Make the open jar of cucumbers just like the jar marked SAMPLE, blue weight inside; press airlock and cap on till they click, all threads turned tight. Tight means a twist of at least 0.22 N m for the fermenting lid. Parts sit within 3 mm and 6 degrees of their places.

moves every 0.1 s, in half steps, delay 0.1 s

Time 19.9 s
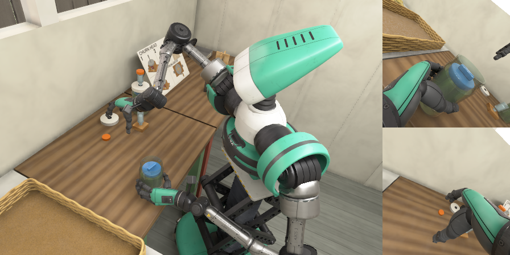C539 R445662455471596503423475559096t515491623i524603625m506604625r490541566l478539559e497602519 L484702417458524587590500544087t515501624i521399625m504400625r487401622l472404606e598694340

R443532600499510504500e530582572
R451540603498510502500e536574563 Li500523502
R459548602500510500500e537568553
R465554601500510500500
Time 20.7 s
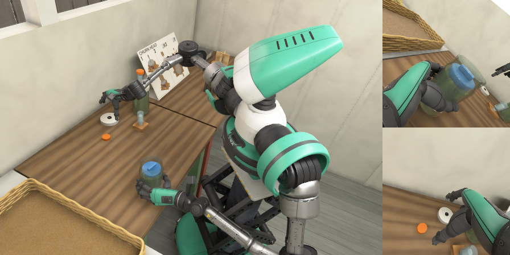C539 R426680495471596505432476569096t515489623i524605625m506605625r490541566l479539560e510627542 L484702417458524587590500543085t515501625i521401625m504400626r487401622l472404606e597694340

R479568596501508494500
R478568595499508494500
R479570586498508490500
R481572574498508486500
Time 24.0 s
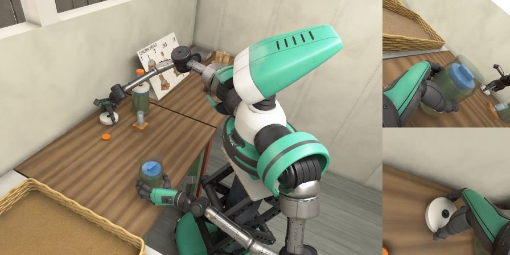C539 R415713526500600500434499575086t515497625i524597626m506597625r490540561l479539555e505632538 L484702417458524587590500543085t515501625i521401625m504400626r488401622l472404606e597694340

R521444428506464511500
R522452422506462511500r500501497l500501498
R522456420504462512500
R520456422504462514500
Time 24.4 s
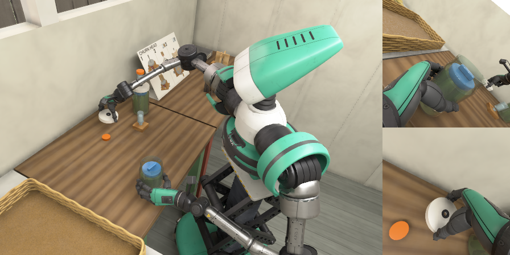C539 R419702513492600503419492558086t515496625i524597626m506597625r490540558l479540553e511631543 L484702417458524587590500543085t515501625i521401625m504400626r488401622l472404606e597694340

R520454422504462514500t500527502m500486500r499501499l500501499
R520456422504460512500
R522458422504460512500
R524458421504460512500r500501499l500501499
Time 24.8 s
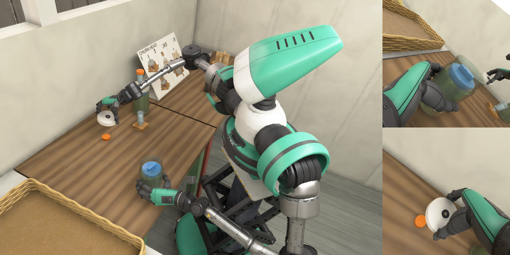C539 R423693496482598503408482534086t515496625i524597626m506597625r490542557l478541552e515632545 L484702417458524587590500543085t515501625i521401625m504400626r488401622l472404606e597694340

R526458421504460510500
R528460423503460508500
R533462424505460507500
R535464426505460505500
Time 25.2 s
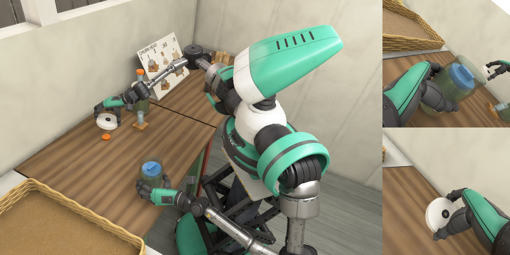C539 R428684480474597500404474506086t514496625i524597626m506597625r490542556l478542551e517632546 L484702417458524587590500543085t515501625i521401625m504400626r488401622l472404606e597694340

R537466425505460503500
R541466425504460501500
R545470426504460499500
R546472430504460497500e489486494
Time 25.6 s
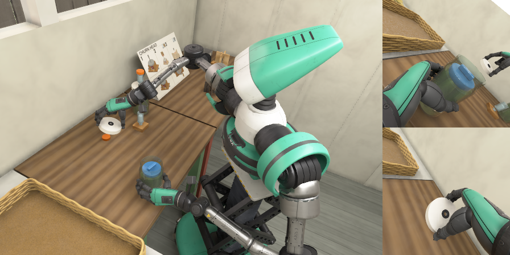C539 R436677465472596497407472478086t514496625i524597626m506597625r490542556l478542551e516631546 L484702417458524587590500543085t515501625i521401625m504400626r488401622l472404606e597694340

R548474432505460495500e485484492
R552476431505460493500e480482489
R556482434507460491500e478484487
R557482436507460491500e475480486
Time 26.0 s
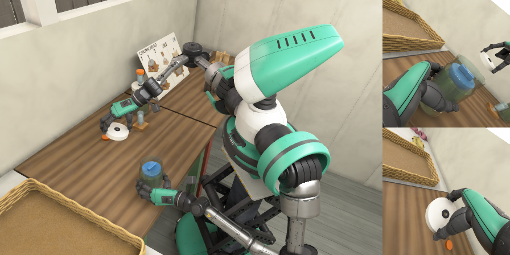C539 R444673452475597494414475455086t514496625i524597626m506597625r490542556l478542551e513628544 L484702417458524587590500543085t515501625i521401625m504400626r488401622l472404606e598694340

R559486438506462489500e477478481
R561488440506462487500e474476476
R564490441508462487500e469474472
R564490441508462487500e467476469
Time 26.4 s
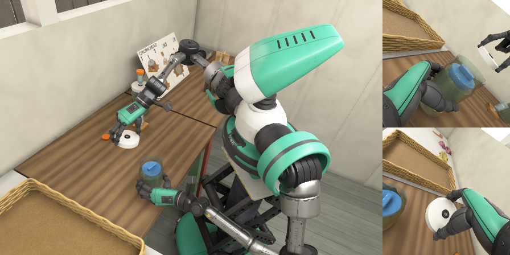C539 R457670440483598493428483432086t514496625i524597626m506597625r490542556l478542551e508623540 L484702417458524587590500544085t515501625i521401625m504400626r488401622l472404606e598694340

R566488441508464489500e466470467
R566490441506464489500
R564494443506464489500t501526502r500501500
R557502450506466489500
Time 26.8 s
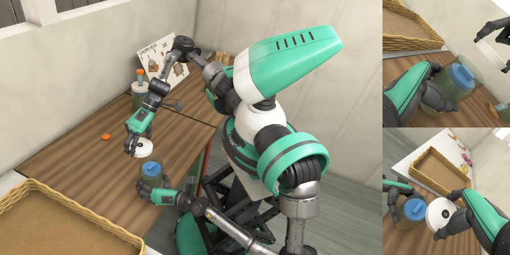C539 R471668428493600497448494415086t514496625i524597626m506597625r490542556l478542551e501618533 L484702417458524587590500543085t515501625i521401625m504400626r488401622l472404606e597694340

R543514465505476491500
R525520478501486496500
R511516490500494498500
R504506497
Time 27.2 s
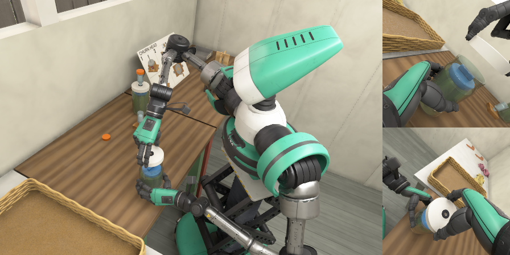C539 R482670419500600501466500406085t514496625i524596626m506597626r490543556l478542551e496615526 L484702417458524587590500543085t515501625i521401625m504400626r488401622l472404606e597694340

hold
hold
R500514502500500502500
R503528504503500506500
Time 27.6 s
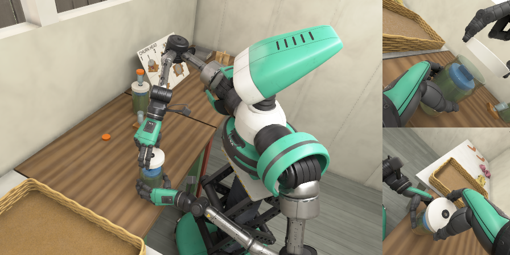C539 R482671418500600500467500405085t514496625i524596626m506597626r490543556l478542551e496616526 L484702417458524587590500543085t515501625i521401625m504400626r488401622l472404606e597694340

R503532504
R502528502e497500496
R500526500
R500522500
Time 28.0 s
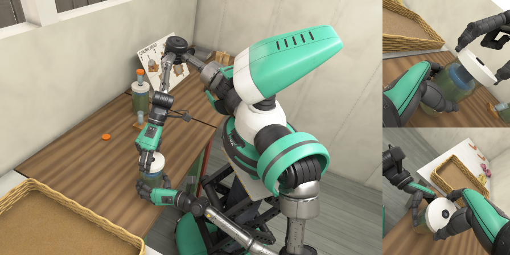C539 R482676419497600502467501405085t514496625i524596626m506597626r490543556l478542551e495617525 L484702417458524587590500543085t515501625i521401625m504400626r488401622l472404606e597694340

R500514500t502526502i498484502
hold
hold
R500502502499500496500
R500502502497506494500
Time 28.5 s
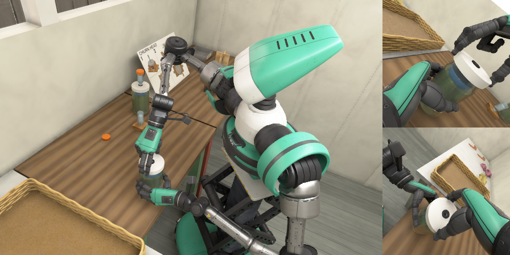C539 R482679418497600501467500405085t514496625i523596626m506597626r490543556l478542551e495617525 L484702417458524587590500544085t515501625i521401625m504400626r488401622l472404606e598694340

R500502502499536494500
R500504502502570498500
R500504502504594499500
R500504502502604500500
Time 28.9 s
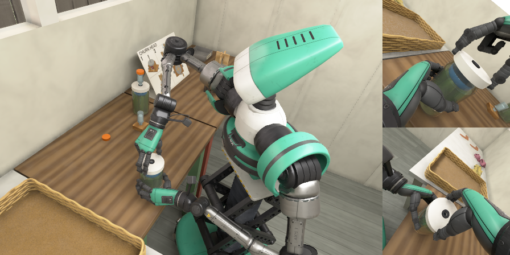C539 R482679419500600500447500415085t515496625i523597626m506597626r490543556l478542551e494617524 L484702417458524587590500544085t515501625i521401625m504400626r488401622l472404606e598694340

R500504502502608500500
R500504500504610499500
R500504500504610499500e461478379
R500504500504610499500
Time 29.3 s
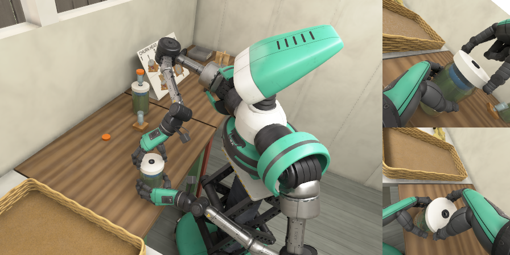C539 R482679419500600499404500473085t515496625i524596626m506597625r490543556l478542551e486614508 L484702417458524587590500544085t515501625i521401625m504400626r488401622l472404606e598694340

R500504500504610499500t500525502e484482383
R500506500506610499500t500523502i499486501m500488500e503450388
R500504502506608499500t500510502i499494501m500495500e524422395 Lt503456495i500521502m499514500r500508501
R500504502504608497500t501500500i500501500m500501500e532428410
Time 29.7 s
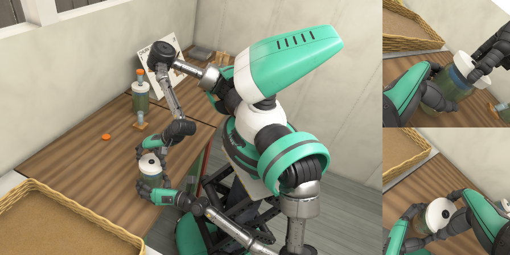C539 R482679418500600499411500546086t514495625i523596626m506596625r490543556l478542551e483608485 L484702417458524587590500544085t515501625i521401625m504400626r488401622l472404606e598694340

R500500500502580498500t501500500i500502500e527452439
R500498500500540500500t501500500i500502500m500502500e519472467
R500496502t501499500i500502500m500502500 L498500500500500500500
Rt501498500i500503500m500504500
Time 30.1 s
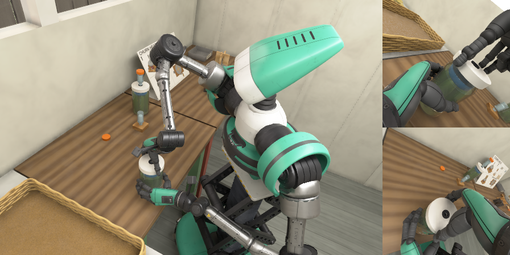C539 R482679418500600500447500585090t514493624i524598626m506598625r490543556l478542551e489597472 L484702417458524587590500544085t515501625i521401625m503400626r487402622l472404606e598694340

Rt502498500
hold
L500500500
Rt500499500i500502499m500503500r500499502l500499501
Ri500503499r500498506l501498505
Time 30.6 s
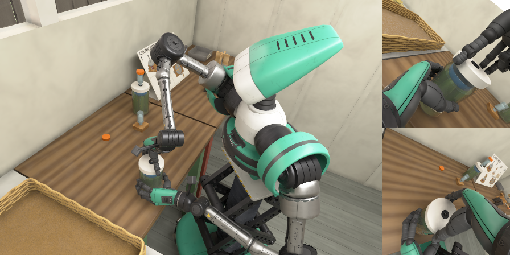C539 R482679419500600500448500586096t516491624i524602626m506602625r490543556l478542551e489596472 L484702417458524587590500544085t516501625i521401625m503400626r487402622l472404606e598694340

R500500500500468500500t499499500m500503500r500498504l500498504
R500500500500426498500t499499500r500499507l501498506e506484536
R500500500498396498500r500499505
R500500500498388500500l501500504e508484578
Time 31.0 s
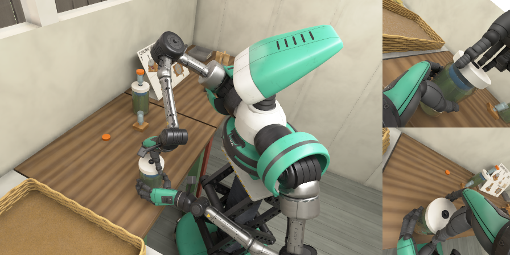C539 R482679419500600500430500572096t515489624i524603625m506605625r490541561l478540555e489595475 L484702417458524587590500544085t516501625i521401625m503400626r487402622l472404606e598694340

R500500500498388500500l500500502
R500500500498388500500r500500501e513504605 Lt501456495m501514500
R500500500498388498500
R502498500496386499500e523528622
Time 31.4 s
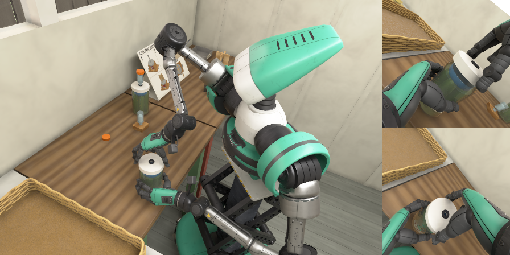C539 R482679418500600501400500501096t515489623i524604625m506605625r490540565l479539559e491593493 L484702417458524587590500544085t516501625i521401625m504400626r487402622l472404606e598694340

R500498500496390499500
R500498500496394501500
R500500500496402501500e525532571
R498500500496414499500
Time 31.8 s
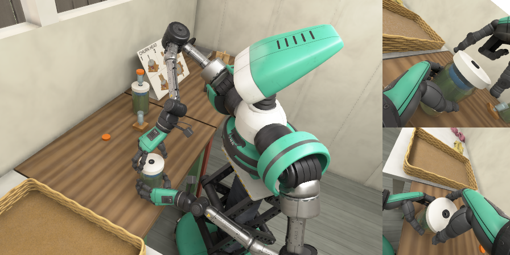C539 R483679419500600502428501431096t515489623i524604625m506605625r490540566l478539559e495600515 L484702417458524587590500544085t516501625i521401625m504400626r487402622l472404606e598694340

R496498499496422499500e507532531
R496498499496426499500e492560528
R498498498498424498500e481580521
R498498500498422498500e477580508
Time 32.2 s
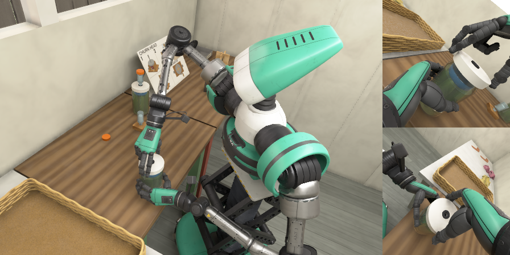C539 R482679418500600501477501403096t515489623i524604625m506605625r490540566l478539559e496607522 L484702417458524587590500544085t516501625i521401625m504400626r487402622l472404606e597695340

R498500500498414498500
R498500500498404498500
R500498498498418498500
R500500498498454498500
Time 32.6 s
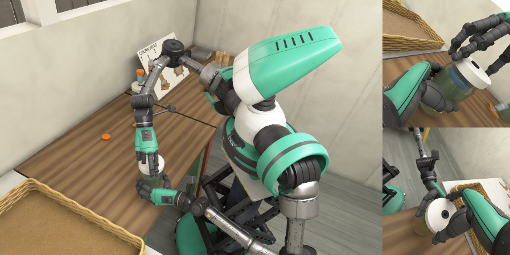C539 R482679419500600501536501407096t515489623i524604625m506605625r490540566l478539559e491620520 L484702417458524587590500544085t515501625i521401625m504400626r487402622l472404606e597695340

hold
hold
Rt500508501i500496500m500495500
Ri500496500m500490500
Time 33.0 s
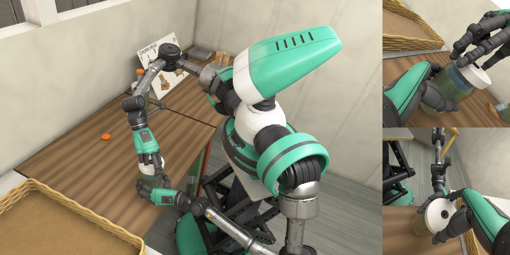C539 R482679418501600500554500416096t515489623i524604625m506605625r490540566l478539559e488622517 L484702417458524587590500544085t515501625i521401625m504400626r487402622l472404606e597695340

Rt500507501i500497500
Rt500501500i500505499m500495500
Rt500507501i500503499m500499500
Rt500519502i500497501m500494500r500500498l501501498
Rt501531501i500490502m500488500r500500497
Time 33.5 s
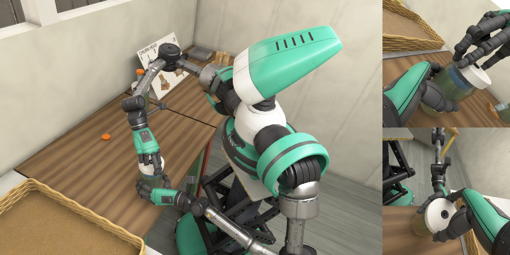C539 R482679418501600500554500416089t515494624i523600626m506597625r490540566l478539559e488622517 L484702417458524587590500544085t516501625i521401625m504400626r487402622l472404606e597695340

Rt501532500i499489502m500486499l501500497
R502500498500522502500t501532500i499488502m500485499r500500497l500500498
R502502498502562502500m500484499r500500497l500500498
R502502500502590500500l500500498e535466541
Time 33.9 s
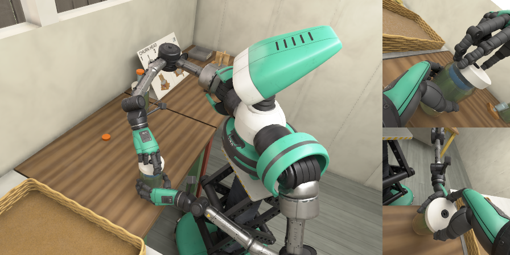C539 R482679419500600500550500413085t515498625i524598627m506597625r490540563l479539556e489622518 L484702417458524587590500544085t516501625i521401625m504400626r487402622l472404606e597695340

R502500500500592500500r500500497l501501498
R502502498500586500500
R502502498502584500500t502531500r500501497l500501498e512464502
R502502498502584500500e504460487
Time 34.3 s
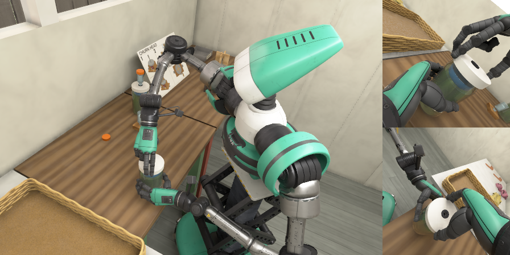C539 R482679419500600500492500400085t514497625i524598627m506596625r490540559l479540554e495615524 L484702417458524587590500544085t515501625i521401625m504400625r487402622l472404606e598694340

R502502498502586502500
R502504498504592501500t503531500r499501498l500501498 Lt500456495i499520502m500514500r501508501
R502504498504598499500e471464432
R502504498504604499500
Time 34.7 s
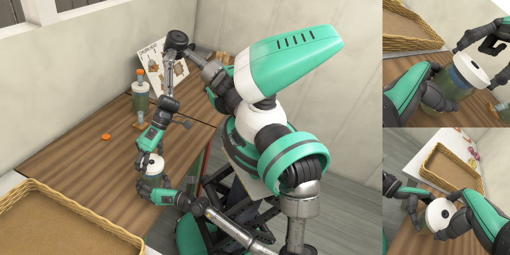C539 R482679419500600500436500423085t514497625i523598627m506597625r490541557l479541552e494609521 L484702417458524587590500544085t515501625i521401625m504400625r487402622l472404606e598694340

R500504498504610499500r500502499
R500504498504612499500e468466375
R500504498504612499500
R500504498506614499500
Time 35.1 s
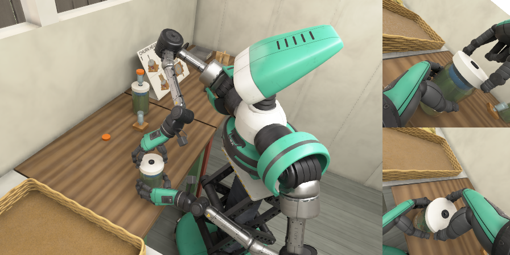C539 R482679418500600499401500486085t514497625i523598627m506596625r490543556l478542551e488602501 L484702417458524587590500544085t515501625i521400625m504400625r487402622l472404606e597694340

R500504498504614497500t503527500i499491501m500487500e485506395
R498504498504612497500t501511501i500496501m500495500e496502408
R500502498504610497500t500499500i500501500m501500500e513476417
R500500498502578500500t500499500m500501500e519470440
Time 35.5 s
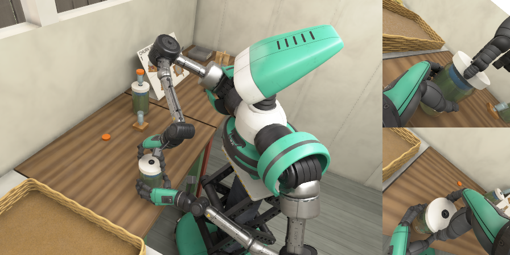C539 R482679418499600499415500552085t515497625i523598626m505597625r490543556l478542551e486601480 L484702417458524587590500544085t515501625i521401625m504400625r487402622l472404606e597694340

R498498498500536500500t500498500i500501500m500501500
Ri500501499m500502500
R500500502500502498500t501496500m500504501
Rt502494499i500504499m500507500r500499502l500499501
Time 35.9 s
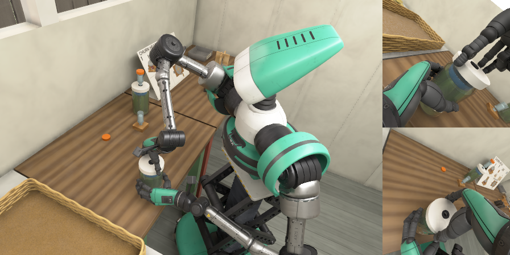C539 R482679418500600500445500584090t514494624i523600626m506599625r490543556l478542551e488597473 L484702417458524587590500544085t515501625i521401625m504400625r488402622l472404606e598694340

Ri500507498r500498506l501498505
Ri500508497r500498504l500498504
Ri500505498m501501500r500498507l501498504
R500500500500496500500i500502499l501498503
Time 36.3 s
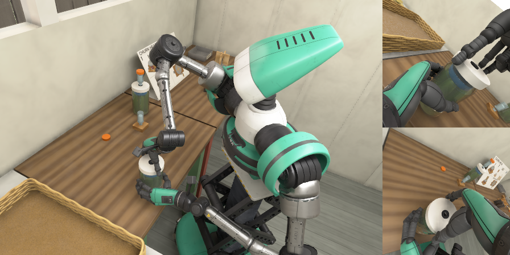C539 R482679418500600500446500584096t515488623i523604625m506606625r490541560l479540555e488598473 L484702417458524587590500544085t515501625i521401625m504400625r488402622l472404606e598694340

R500500500500464500500i500502499r500499505
R498500500500420500500i500502499r500500502l500500502e507482541
R500500502498392500500
R500500502498386500500i501503499r500500501e509486586
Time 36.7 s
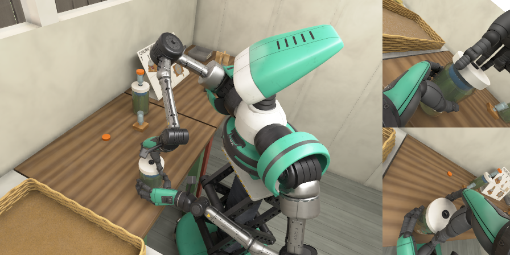C539 R482679418500600500426500567096t516488623i523602625m507606625r490540565l479538558e488596476 L484702417458524587590500544085t515501625i521401625m504400625r488402622l472404606e598694340

R500498500498386498500l500501501
R500500498498386498500e514508613
R500500500496384499500
R502498500496384501500e527530621
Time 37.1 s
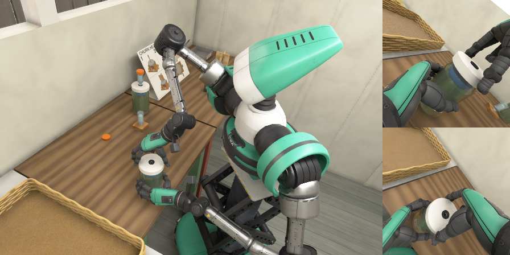C539 R482679418501600501400501494096t516488623i524603625m507606625r490540566l479539559e490596496 L484702417458524587590500544085t515501625i521401625m504400625r488402622l472404606e597694340

R502498500496392501500
R500498500496402501500
R498500500498410498500e522530559
R498500500498416498500
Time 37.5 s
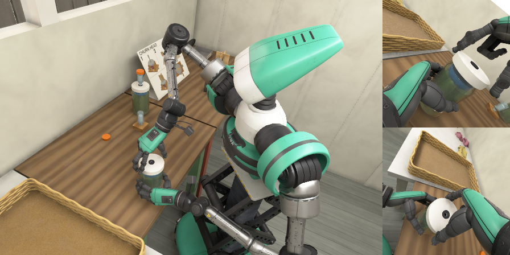C539 R483679418500600501432501426096t516488623i524603625m507606625r490540566l479539559e495602516 L484702417458524587590500544085t515501625i521401625m504400625r488402622l472404606e598694340

R498498498496420499500e502538528
R498498498496422499500e489566522
R496498499496420499500e479582509
R496502501498418498500e473580496
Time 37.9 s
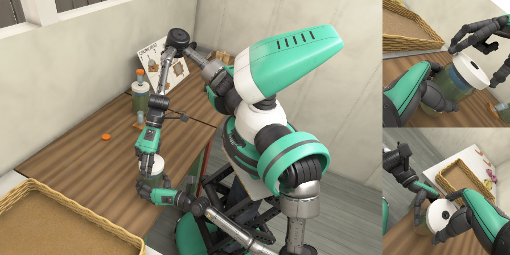C539 R483679418499600501484501401096t516488623i524603625m507606625r490540566l479539559e496610523 L484702417458524587590500544085t515501625i521401625m504400625r488402622l472404606e598694340

R498500500498408498500
R500502500500396498500
R500496498498414498500
R502498498497456496500
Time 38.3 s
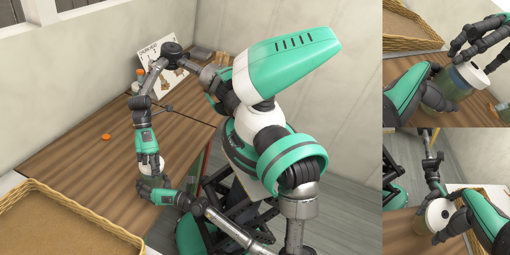C539 R482680418499600500537501407096t516488623i524603625m507606625r490540566l479539559e489622519 L484702417458524587590500544085t515501625i521401625m504400625r488402622l472404606e597695340

R500500500500488498500
Ri500501500m500499500
R500500500t499506501i500496500m500493500
Rt499511501m500489500
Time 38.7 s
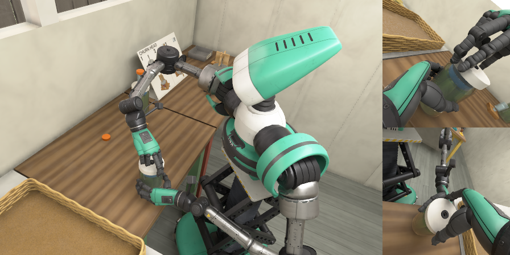C539 R482679418500600500563500422096t516488623i524603625m507606625r490540566l479539559e487624515 L484702417458524587590500544085t515501625i521401625m504400625r488402622l472404606e597695340

Rt500508501i500495500m500495500
Rt500501500i500495500m500495500
Rt500508502i500497501r500500499
Rt500520502i499493501m500491500r500500497l500500498
